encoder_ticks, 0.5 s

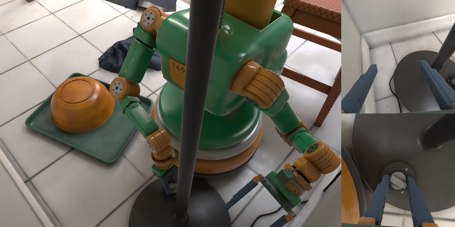R joints 45 1 -85 85 47 -75 169, 268 91 53, -1 25 -97, 100 4 1, 31. L joints -31 19 72 138 84 -88 152, 283 323 265, 79 -19 -59, -22 -98 2, 80. Torso joints 90. Camera 526 332 898, -44 -43 -79, -71 70 1
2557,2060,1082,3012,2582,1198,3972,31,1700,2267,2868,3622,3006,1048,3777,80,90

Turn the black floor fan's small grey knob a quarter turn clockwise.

2417,2048,1213,3052,2420,1111,4013,0,1700,2268,2869,3622,3006,1047,3778,80,89
